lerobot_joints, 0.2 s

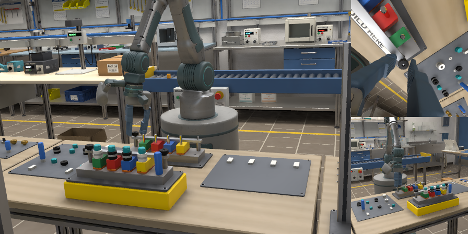R joints 23 13 130 -11 31 138, 405 -184 83, 6 -14 -99, 48 -87 15, 32. Torso joints 115. Base. Camera 1765 273 496, -95 -20 -25, -19 98 -6
{"j1.pos": 22.8, "j2.pos": 12.9, "j3.pos": 129.8, "j4.pos": -11.3, "j5.pos": 31.3, "j6.pos": 137.7, "grip.pos": 35, "t1.pos": 114.8, "forward.pos": 0.0, "left.pos": 0.0, "turn_left.pos": 0.0}

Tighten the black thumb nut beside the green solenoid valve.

{"j1.pos": 24.4, "j2.pos": 12.4, "j3.pos": 130.7, "j4.pos": -3.6, "j5.pos": 28.7, "j6.pos": 103.8, "grip.pos": 35, "t1.pos": 114.8, "forward.pos": -0.1, "left.pos": 0.0, "turn_left.pos": 0.0}
